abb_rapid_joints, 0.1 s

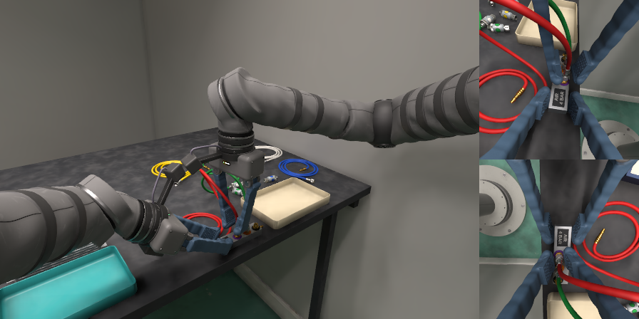R joints 50 45 -53 111 114 -131 23, 480 -234 52, 0 0 -100, 98 -19 0, 14. L joints 79 3 -112 61 -40 53 -106, 499 -201 25, -31 -75 -59, -92 38 0, 27. Camera 233 183 396, 46 -80 -39, -86 -50 1
T_ROB_R: MoveAbsJ [49.9,44.6,-53.4,110.7,113.6,-131.4,23.0], vmax, fine, tool0;
T_ROB_R: g_MoveTo 14.4;
T_ROB_L: MoveAbsJ [78.8,2.8,-112.4,60.7,-39.5,53.4,-106.0], vmax, fine, tool0;
T_ROB_L: g_MoveTo 26.6;

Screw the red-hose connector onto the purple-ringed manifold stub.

T_ROB_R: MoveAbsJ [46.4,42.8,-49.0,111.3,115.5,-137.4,-7.8], vmax, fine, tool0;
T_ROB_L: MoveAbsJ [78.9,2.7,-112.4,60.6,-39.5,53.5,-106.0], vmax, fine, tool0;
T_ROB_L: g_MoveTo 16.9;
